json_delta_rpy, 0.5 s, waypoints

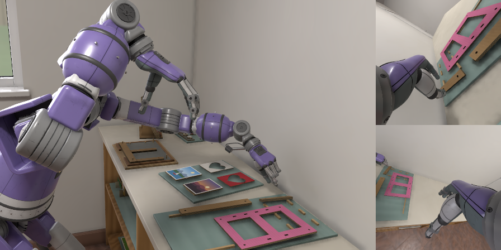R 426 -257 446, 0 0 -100, 100 0 0, 96, tips 15 -12 123, 21 106 124, 4 106 125, -13 107 122. L 741 227 76, 47 -2 -88, -39 89 -23, 20, tips 15 -22 125, 15 -71 126, 7 -43 74, -10 -40 66. Base. Camera 558 -1067 661, -10 95 -29, 99 12 4

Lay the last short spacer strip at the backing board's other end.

{"right": {"position": {"x": -0.5, "y": -0.4, "z": 0.1}}, "left": {"position": {"x": -0.4, "y": -0.2, "z": 0.4}, "rotation": {"roll": 0.0, "pitch": -0.1, "yaw": 0.0}, "thumb": {"thumb_x": -0.1, "thumb_y": 0.2, "thumb_z": 0.0}, "index": {"index_x": -0.2, "index_y": 0.2, "index_z": 0.0}, "middle": {"middle_x": -0.1, "middle_y": 0.0, "middle_z": -0.1}, "ring": {"ring_x": 0.0, "ring_y": 0.0, "ring_z": 0.1}}, "base": {"forward": 7.6, "left": 14.0, "turn_left": -1.9}}
